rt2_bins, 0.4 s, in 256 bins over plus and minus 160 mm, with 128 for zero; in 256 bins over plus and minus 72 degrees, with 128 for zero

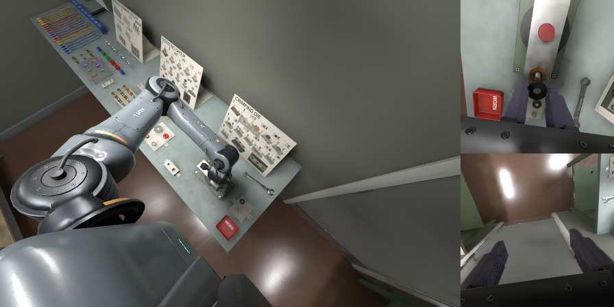R 355 -504 611, 0 0 -100, 0 100 0, 94. L 268 165 169, 0 0 -100, 100 -1 0, 28. Base. Head 45 69. Camera 200 39 931, 26 26 -93, 71 -71 0

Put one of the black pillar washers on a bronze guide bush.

0 128 128 128 128 128 128 0 128 128 115 128 128 128 188 128 128 128 128 128
